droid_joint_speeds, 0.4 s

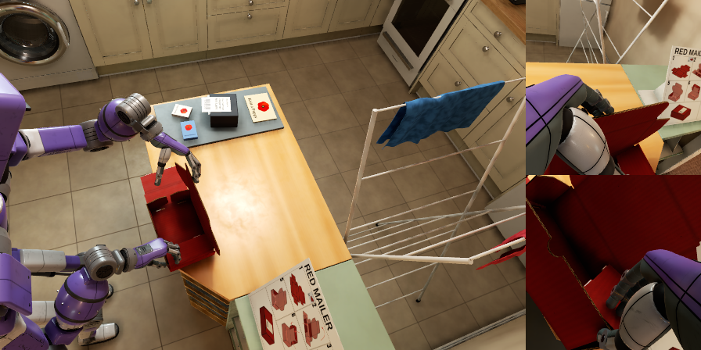R joints 24 16 -25 140 -11 -79 1, 434 -119 877, 37 -24 -90, 88 39 26, 25, tips 15 27 123, 20 68 125, 4 66 125, -12 64 122. L joints 75 23 -20 113 62 -94 65, 514 31 1087, -18 -71 -68, -98 9 17, 92, tips 15 7 125, 21 -100 125, 4 -100 125, -13 -101 122. Torso joints 416. Base. Camera 486 -489 1986, 26 45 -86, 94 -33 11

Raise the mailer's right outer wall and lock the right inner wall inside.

[0.00, 0.00, 0.00, 0.00, 0.00, 0.00, 0.00, 0.72, 0.000, -0.008, 0.002, 0.002, 0.002, 0.003, 0.000, 0.000, 0.000, 0.000, 0.000, 0.000, 0.00, 0.00, 0.00, 0.00, 0.00, 0.00, 0.00, 0.04, 0.000, 0.000, 0.000, 0.000, 0.000, 0.000, 0.000, 0.000, 0.000, 0.000, 0.000, 0.000, 0.000, 0.000, 0.000, 0.000]
